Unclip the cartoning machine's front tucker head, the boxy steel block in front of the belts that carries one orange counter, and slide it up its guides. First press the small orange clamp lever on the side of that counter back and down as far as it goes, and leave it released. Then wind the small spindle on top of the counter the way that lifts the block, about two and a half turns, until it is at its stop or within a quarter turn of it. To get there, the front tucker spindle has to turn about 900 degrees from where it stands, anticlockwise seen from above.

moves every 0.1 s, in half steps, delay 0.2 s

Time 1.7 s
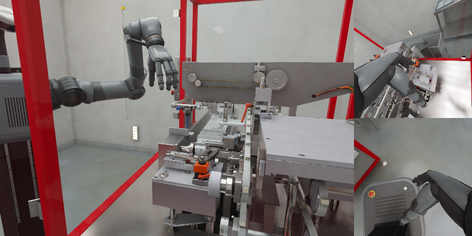C513 R311718418543569558497565424096t517487622i529606624m506607625r482607621e276593454 L484514443500600499454501589096t517513622i529394623m506393625r482393621e448527526

hold
L500500498
L502502494500498500500
L503504488
L504508478500496500500e509500491
L508514467500492500500e513502485
L509518459500490500500e513496483
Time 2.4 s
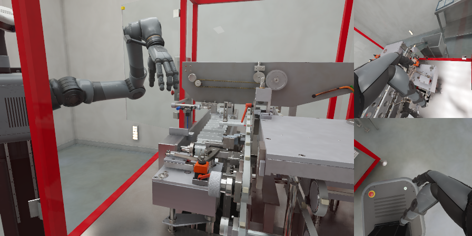C513 R311718418543569558497565424096t517487622i529606624m506607625r482607621e276593454 L485515441500600499453501588096t517513622i529394624m506393625r482393621e449526526

L509520453498488500500e513494483
L508522445498486500500e514490479
L510524439498486498500e518492473
L509528435498486496500e518490471
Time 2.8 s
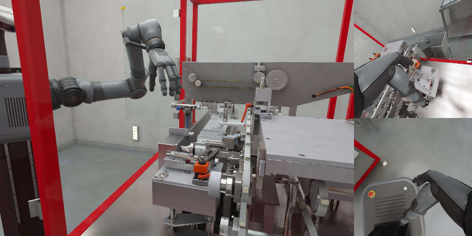C513 R311718418543569558497565424096t517487622i529606624m506607625r482607621e276593454 L487518433500600499447501585096t517513622i529394623m506393625r482393621e451526522

L509530433498484494500e516488473
L509532433497484492500e514480473
L509532433495484490500e514482471
L509532433493482488500e514482469
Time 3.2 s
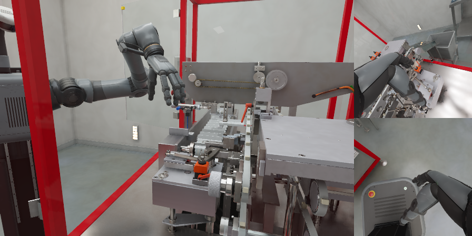C513 R311718418543569558497565424096t517487622i529606624m506607625r482607621e276593454 L489524419502600498438503578096t517513622i529394623m506393625r482393621e455523516

L509534435493484486500e510478475
L510534441493486484500e508474475
L510532449491486485500e506474475
L513530455489486485500e504476478
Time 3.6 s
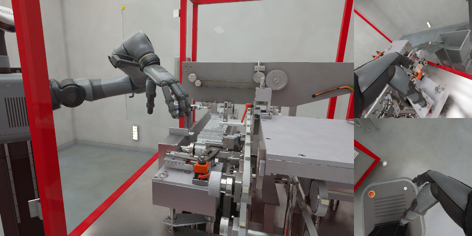C513 R311718418543569558497565424096t517487622i529606624m506607625r482607621e276593454 L491531405510599496429510570096t517513622i529394623m506393625r482393621e458517510

L513532463489488485500e501474484
L516530471489490485500e499474486
L518530479489492485500e495470492
L519528487491492487500e495472492
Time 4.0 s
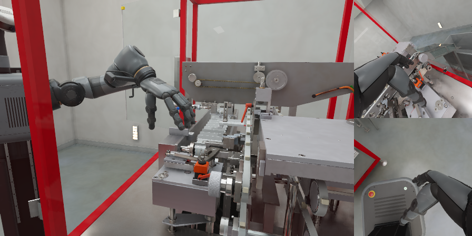C513 R311718418543569558497565424096t517487622i529606624m506607625r482607621e276593454 L494538395522597491424523561096t517513622i529394623m506393625r482393621e458511505

L520526495491494489500e492470497
L522522500489494489500e490472501
L523528510491494491500e488472503
L521522514491496493500e486474505
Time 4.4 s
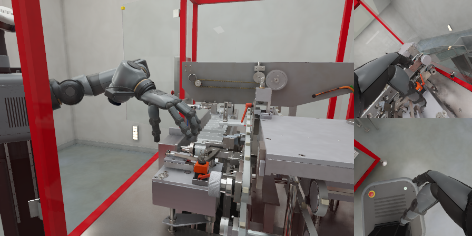C513 R311718418543569558497565424096t517487622i529606624m506607625r482607621e276593454 L499543391532594486424535555096t517513622i529394623m506393625r482393621e457504503

L519524519494496494500e487476509
L517516519494496496500e489480509
L516520523494496498500e489484509
L516516523494498498500e489486511
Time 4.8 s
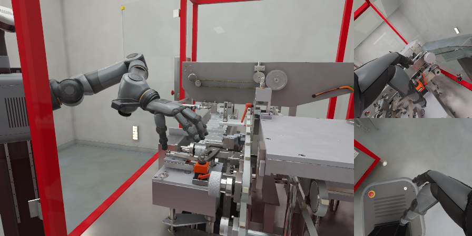C513 R311718418543569558497565424096t517487622i529606624m506607625r482607621e276593454 L503548394538590481424542549096t517513622i529394623m506393625r482393621e455499505

L514514521496498500500
L509510517496498500500
L507510516
L505506512498498500500
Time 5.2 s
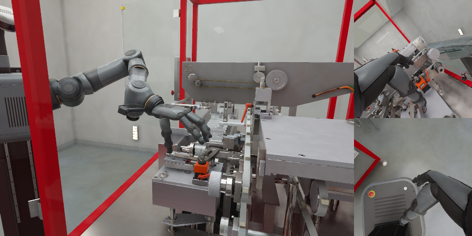C513 R311718418543569558497565424096t517487622i529606624m506607625r482607621e276593454 L507552398539589478423545546096t517513622i529394623m506393625r482393621e452496507

L502504506
hold
hold
hold
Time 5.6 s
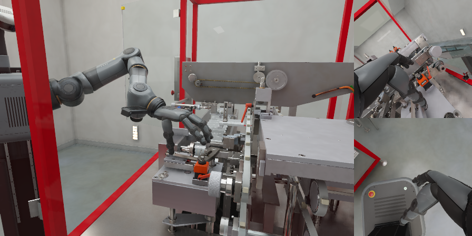C513 R311718418543569558497565424096t517487622i529606624m506607625r482607621e276593454 L508553401539589477423545544096t517513622i529394623m506393625r482393621e451494507

L491506481
L483514459
L478526443500498498500
L477534436
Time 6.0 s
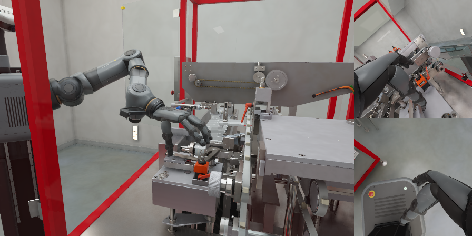C513 R311718418543569558497565424096t517487622i529606624m506607625r482607621e276593454 L506554398539589477423545544096t517513622i529394623m506393625r482393621e452496507

L481542437e541596453
L488548447500500498500e529584454
L495544464e515558465
Re500500500 L503538484
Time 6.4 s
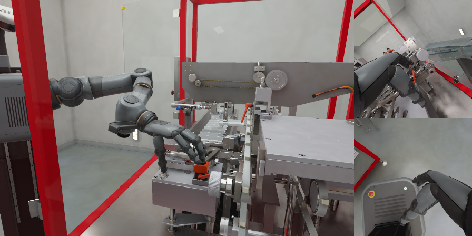C513 R311718418543569558497565424096t517487622i529606624m506607625r482607621e276593454 L503562385540589478423546544096t517513622i529394623m506393625r482393621e462515499

L508526495
L508520499
L506522500
L506516498
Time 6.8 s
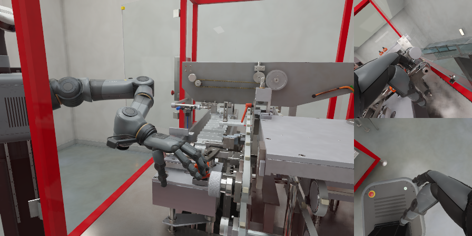C513 R311718418543569558497565424096t517487622i529606624m506607625r482607621e276593454 L503569381541588478423547544096t517513622i529394623m506393625r482393621e464524494

L504514500
hold
hold
L508516497r500502501
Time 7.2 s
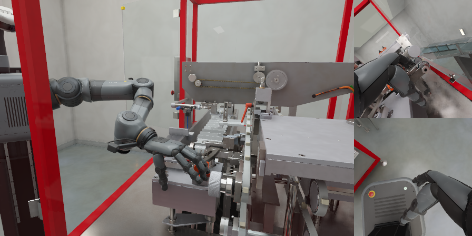C513 R311718418543569558497565424096t517487622i529606624m506607625r482607621e276593454 L504571381542588477424548543096t517513622i529394623m506393625r482392620e464526493

L512524497
L514530497r500502501
L518536495r500503501
L520542495
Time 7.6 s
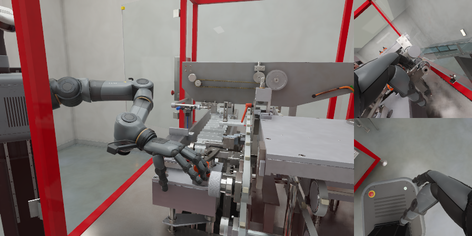C513 R311718419543569558497565424096t517487622i529606624m506607625r482607621e276593454 L504571381544587477425550543096t517513622i529394623m506393625r482391620e465527493

L522548494r500504502
L522556496r501506503
L520560497
L524558494r501510504
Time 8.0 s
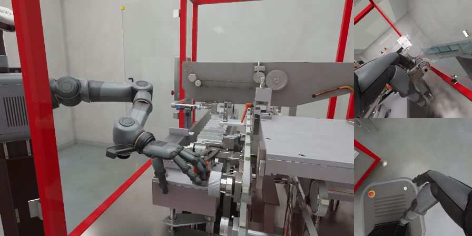C513 R311718419543569558498565424096t517487622i529606624m506607625r482607621e276593454 L504573381547585476426553541096t517513622i529394623m506393625r482388619e465529492

L526552494r501514505
hold
Lr502517506
Lr502519506
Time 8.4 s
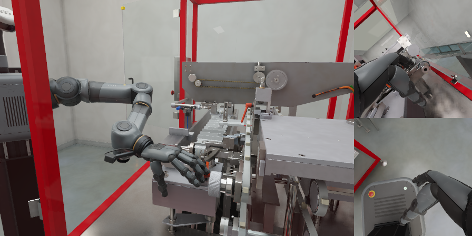C513 R311718419543569558498565424096t517487622i529606624m506607625r482607621e276593454 L503574381550583475427555541096t517513622i529394623m506393625r481384618e465531492

L528550494r502520506
L527552492r502522507
L529556490r502523507
L529558490508504523500r502524507
Lr502526507
L529558492r503527507
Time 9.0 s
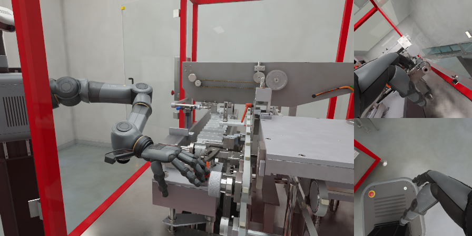C513 R311718419543569558498565424096t517487622i529606624m506607625r482607621e276593454 L503574381551583475428556540096t517513622i529394623m506393625r481386618e465532491

Lr503529507
Lr503530507
Lr503530506
Lr503531506
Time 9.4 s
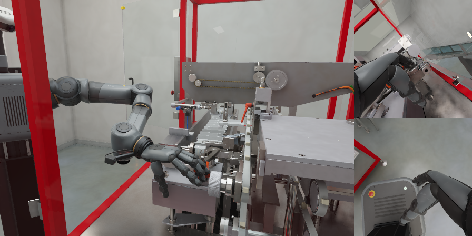C513 R311718419543569558498565424096t517487622i529606624m506607625r482607621e276593454 L504574381552582475428557540096t517513622i529394623m506393625r481387619e465533491

L504524498r502523503
L494524502r502522503
L496528500r502521503
L500530498
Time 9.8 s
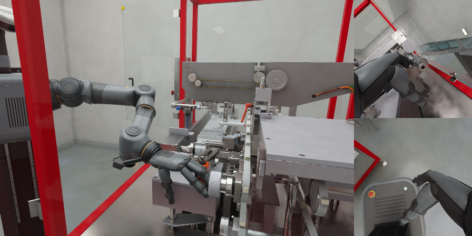C513 R311718418543569558497565424096t517487622i529606624m506607625r482607621e276593454 L508579379546586477425551543096t517513622i529394623m506393625r482396622e465532490

L500530498r502522503
hold
Lr502521503
hold
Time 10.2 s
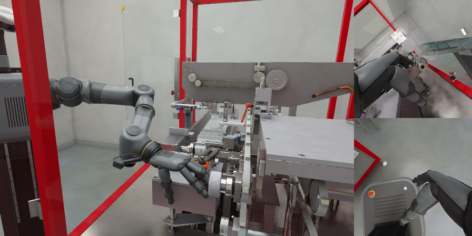C513 R311718419543569558497565424096t517487622i529606624m506607625r482607621e276593454 L508580379545586477425551543096t517513622i529394623m506393625r482394622e465533490

L500526500
L500512500
L498494500r502521503
L496472500
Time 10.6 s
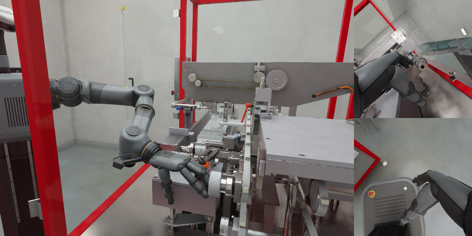C513 R311718418543569558497565424096t517487622i529606624m506607625r482607621e276593454 L508580379545586477425551543096t517513622i529394623m506393625r482394621e465533490

L490450503r502516502
L482436505r501511501
L479432508r500496500
L480444507r499487499
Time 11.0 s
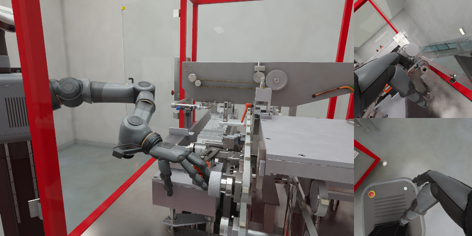C513 R311718418543569558497565424096t517487622i529606624m506607625r482607621e276593454 L507572379542588477423547544096t517513622i529394623m506393625r484412624e465529491

L484460505r499484498
L492478503r499486497
hold
hold
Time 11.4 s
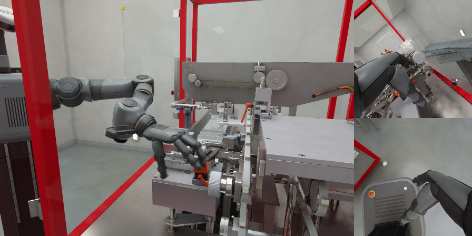C513 R311718418543569558497565424096t517487622i529606624m506607625r482607621e276593454 L503561381541588477423547543096t517513622i529394623m506393625r483400623e464522494

L500500500r500498499
hold
Lm500505500r500501500
Lm500529496r502517501
Lm500554478r504546491
Li500501500m500554461r505563462
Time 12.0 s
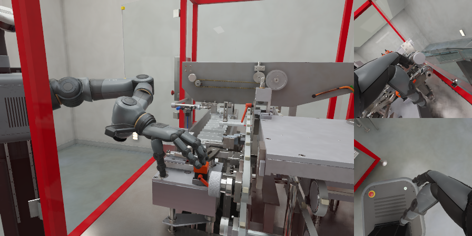C513 R311718418543569558497565424096t517487622i529606624m506607625r482607621e276593454 L503561381541588477423547543096t517513622i529394623m506394625r482393621e464522494

Lm500534456r503548446
Lm500512470r501521456
hold
Lm500501496r500500494
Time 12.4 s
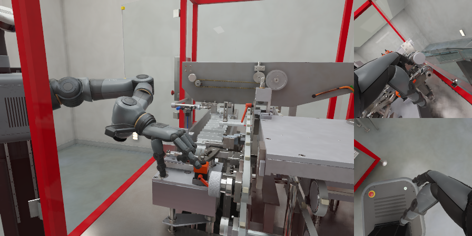C513 R311718418543569558497565424096t517487622i529606624m506607625r482607621e276593454 L503561381541588477423547543072t517513622i529395624m506453589r487457589e464522494

Lt500498501i499506502r500500498
L502496502502506502500t500493502i499513502
L506492506504512504500t500489502i499516499
L511486509508518505500t500490501
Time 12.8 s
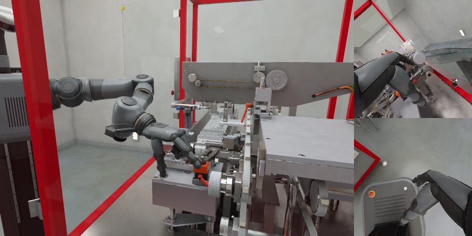C513 R311718418543569558497565424096t517487622i529606624m506607625r482607621e276593454 L503561381541588477423547543070t517513622i529396624m506456575r487460567e464522494

L513484509511524507500t500489499i499509491
L515480511513530507500t500490493i499511485
L517482513513532509500t500489489i499511487
L519482515513532509500t500488485i499510492
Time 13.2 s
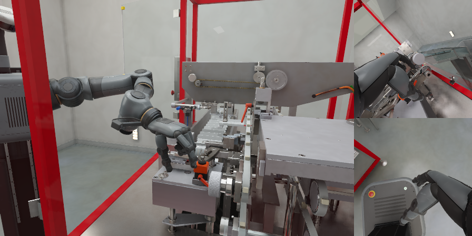C513 R311718418543569558497565424096t517487622i529606624m506607625r482607621e276593454 L504559383535591478428541556049t517500624i527413622m506456575r487460567e462515498

L521482514513532509500t500489489i499509498
L523484514515532509500t500489494i500505500
L523488516515530509500t500494499i500501499
L521492516515532509500t500493498i499508497m500500498r500500498
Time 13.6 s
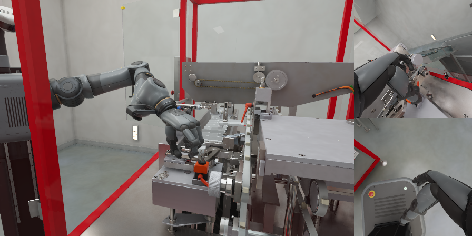C513 R311718418543569558497565424096t517487622i529606624m506607625r482607621e276593454 L508555386524595480441531575027t517485610i526427609m506456575r487460567e459507501

L523496516515532509500t500499500i500502500m500500499r500499500
L521500516515532509500t500498500m500499500r500500501
L521504516515532511500t500499500i500501501m500500501r500500501
L521508514515534511500t501491497i499508496m500500498r500500498
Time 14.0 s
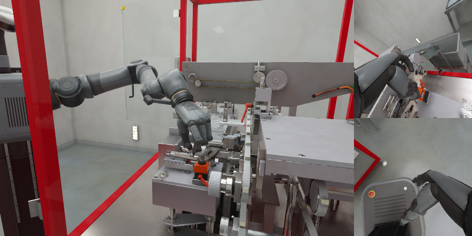C513 R311718418543569558497565424096t517487622i529606624m506607625r482607621e276593454 L513553389514598486459519589015t517477607i526434607m506456574r487460566e460507500

L519510513513534509500t500499500i500499500m500501500r500500499
L517512513513530507500m500500501r500500501
L515510511511524507500r500500501e511518465
L511508507508518505500r500500501
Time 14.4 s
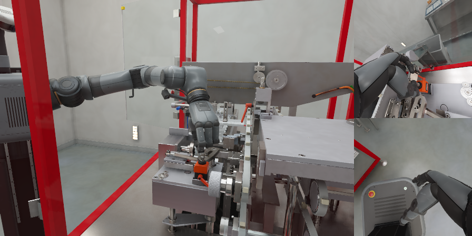C513 R311718418543569558497565424096t517487622i529606624m506607625r482607621e276593454 L517555393505600493481507598009t518472606i525437606m506456573r487459565e463512494

L506506506506514504500
L502504504504508502500
hold
hold
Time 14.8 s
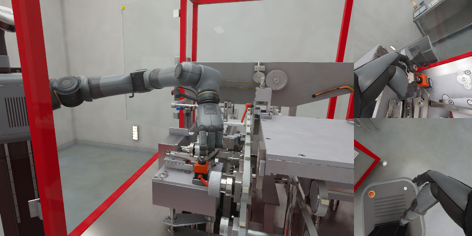C513 R311718418543569558497565424096t517487622i529606624m506607625r482607621e276593454 L520557395500600499496501600015t517476608i526432609m506456575r487460567e465516488

hold
L500504498
L502510498
L502512500500502498500
L502512500
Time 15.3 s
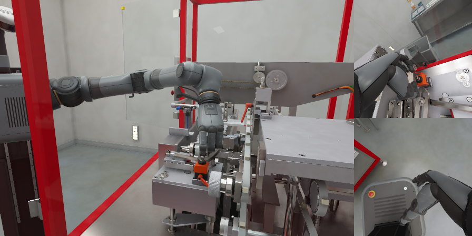C513 R311718418543569558497565424096t517487622i529606624m506607625r482607621e276593454 L520557395500600500497500600015t517476608i526432609m506456575r487460567e465516487

L500510500500500500500
L500510500
L500510500
L500510500
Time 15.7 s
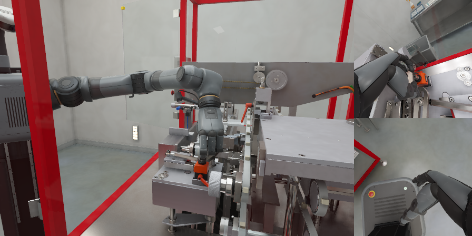C513 R311718418543569558497565424096t517487622i529606624m506607625r482607621e276593454 L520560395500600500498500600015t517476608i526432609m506456575r487460567e465517487

L498510500
L498508500
L500506500
L500506500
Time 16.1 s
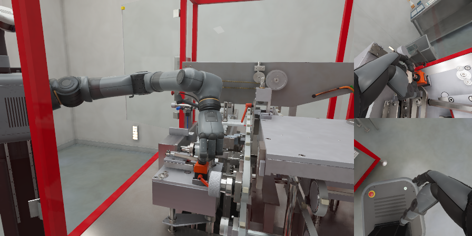C513 R311718418543569558497565424096t517487622i529606624m506607625r482607621e276593454 L520562395500600500497500600015t517476608i526432609m506456575r487460567e465517487

L500506500
L500506500
L500506500
L500508500
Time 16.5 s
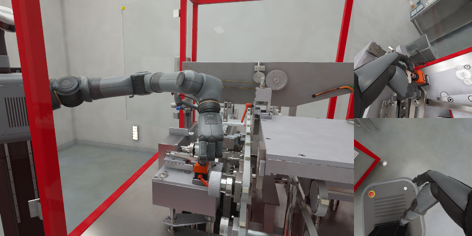C513 R311718418543569558497565424096t517487622i529606624m506607625r482607621e276593454 L520563395500600500497500600015t517476608i526432609m506456575r487460567e465518487

L500508500
L500508500
L500500500
Li500499501
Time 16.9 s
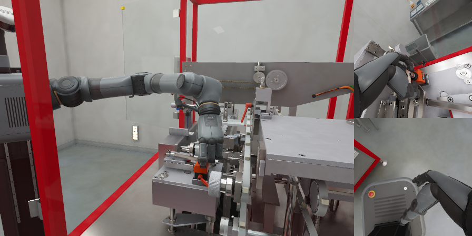C513 R311718418543569558497565424096t517487622i529606624m506607625r482607621e276593454 L520565394500600500497500600015t517476608i526432608m506456575r487460567e465518487

hold
hold
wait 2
L500498498t500496500i500503501
L500498496t500495500i500505500
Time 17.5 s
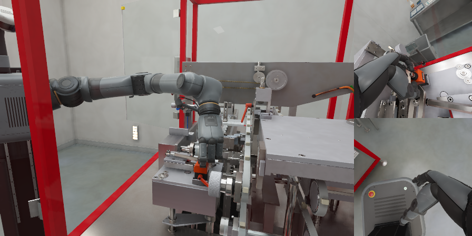C513 R311718418543569558497565424096t517487622i529606624m506607625r482607621e276593454 L520564395500600500497500600015t517476608i526432609m506456575r487460567e465518487

L500498496
Li499505500
Lt500503500i499505500
Lt500500499i500502499m500500499
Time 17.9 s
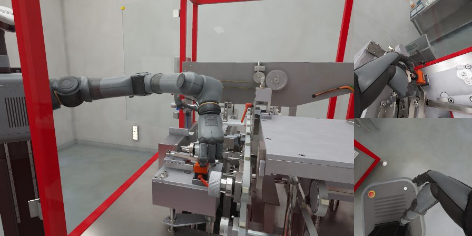C513 R311718418543569558497565424096t517487622i529606624m506607625r482607621e276593454 L520564394500600500497500600009t517472608i525436609m506456575r487460567e465518487

Lt501492496i499508495m500500497r500500498
Lt501488495i499510493r500500497
Lt501492497i499507496m500500497
Lt501491497i499509496m500500497r500500497
L498500502500494500500m500500497r500500497
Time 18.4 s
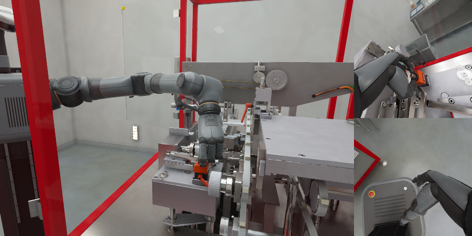C513 R311718418543569558497565424096t517487622i529606624m506607625r482607621e276593454 L520564394500600500497500600008t517471607i525438608m506456573r487460565e465518487

L498500504500484500500m500500497
L498500506500462500500t502490496i499511495m500500497r500500497
L500500506500434500500t503488495i499513494m500500497
L499500508500416498500t505485493i499516491m500500497r500500497
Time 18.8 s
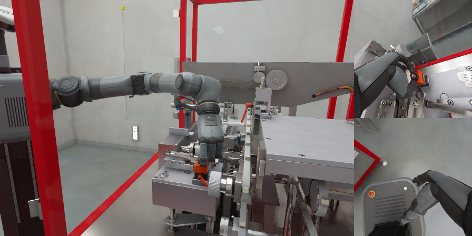C513 R311718418543569558497565424096t517487622i529606624m506607625r482607621e276593454 L520564394500600500492500600007t516471607i525438609m506456569r487460562e465518488

L496500506500412498500t506483492i499517490m500500497r500499497
L496500504500412500500t506480490i498519488m500500497
L494500504500408500500m500499498
L494500502500406498500r500499499
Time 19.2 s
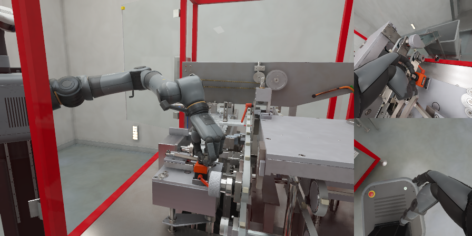C513 R311718418543569558497565424096t517487622i529606624m506607625r482607621e276593454 L520564395500600500441500581007t515470607i525439609m506456566r487459558e463513494

L494500502500406498500
L494500502500406498500
L494502500500404498500e513534429
L494500498502404498500
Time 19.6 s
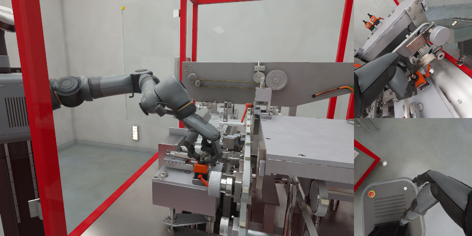C513 R311718418543569558497565424096t517487622i529606624m506607625r482607621e276593454 L519564396500600500403500526007t514470608i525439609m506455564r487458557e465517489

L494500498502406500500
L496500496502416500500
L496500496500450500500
Lt509480489r500499500
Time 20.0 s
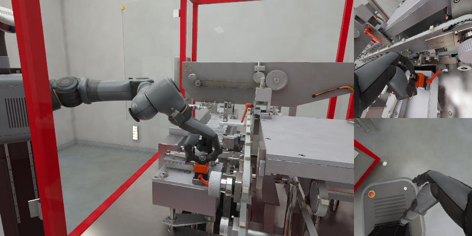C513 R311718418543569558497565424096t517487622i529606624m506607625r482607621e276593455 L518564396500600500409500458007t513470608i525439609m506455564r486458557e467524473

hold
L498500498502500500500
hold
hold
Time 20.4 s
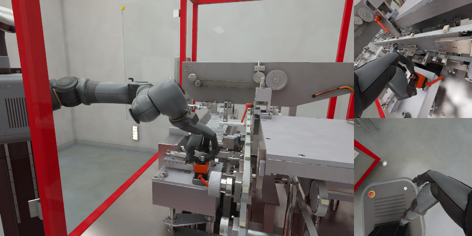C513 R311718418543569558497565424096t517487622i529606624m506607625r482607621e276593455 L518564396500600499420499439007t513470608i525439609m506455564r486457557e466526466

L500500498500492500500t506487494i499514492
L500500498500486500500t502497499i500504499
L500498496500496498500t500501500i500499500
L502500496500516498500t500502500i500498500
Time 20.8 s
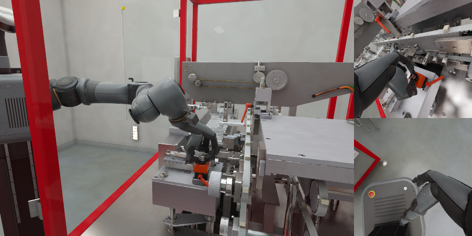C513 R311718418543569558497565424096t517487622i529606624m506607625r482607621e276593455 L518564396500600500422500438007t514470608i525439609m506455564r486457557e466526466

L502502500500550500500t500503500i500498500
L504502502500582502500t500504500i500498500e504472584
L504500504500596502500t501505500i501495500m500501503r500501502
L504498502498598502500t502503500m500501506r500501505
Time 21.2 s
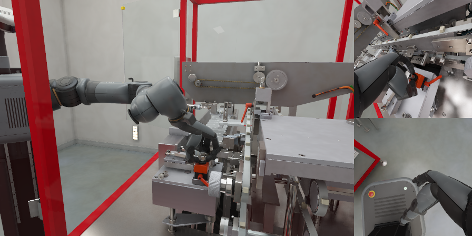C513 R311718418543569558497565424096t517487622i529606624m506607625r482607621e276593455 L518564395500600500414500449009t514472608i525437610m506455564r486457557e467526469

L504500500498600502500t502501500i500497499m500502507r500501505
L504498498498600500500t502500500m500500507r500501505
L504500498498600500500m500500505r500501505
L504498500498598502500t501500500r500501504
